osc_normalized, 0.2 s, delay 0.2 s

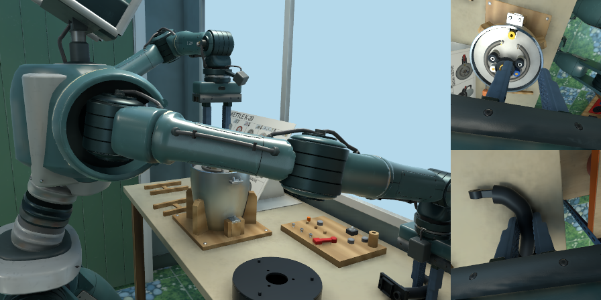R 575 -433 795, 0 1 -100, 0 -100 -1, 19. L 335 -8 1056, 0 1 -100, -100 0 0, 38. Base. Camera -63 -829 1207, 45 87 -21, 89 -46 1

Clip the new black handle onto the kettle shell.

[-0.064, 0.054, 0.134, 0.095, 0.114, -0.177, 1.00, 0.000, -0.020, 0.007, 0.004, 0.044, 0.139, 0.32, 0.000, 0.000, 0.000]
